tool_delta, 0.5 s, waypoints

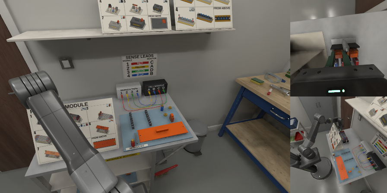R -547 618 631, 1 100 0, -22 0 98, 23. Base. Camera 711, 0 58 81, 100 0 0

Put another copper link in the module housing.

R500500500500501500515 B500500500
